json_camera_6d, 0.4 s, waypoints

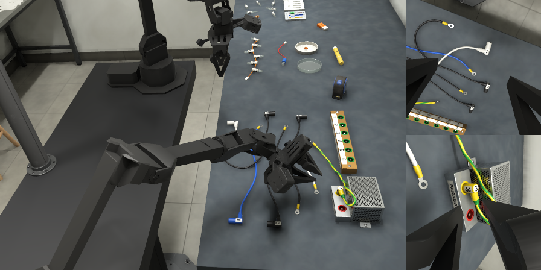R 279 102 974, 85 45 27, 52 -68 -52, 20. L 54 -193 1121, 10 80 59, 4 -60 80, 66. Camera 817, -10 -76 -64
{"right": {"position": [0.279, 0.102, 0.974], "rotation": [0.049, -0.587, 0.808, 0.519, -0.677, -0.522], "gripper": 0.020}, "left": {"position": [0.054, -0.193, 1.121], "rotation": [-0.994, 0.062, 0.092, 0.036, -0.601, 0.798], "gripper": 0.066}}

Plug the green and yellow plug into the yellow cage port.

{"done": true}
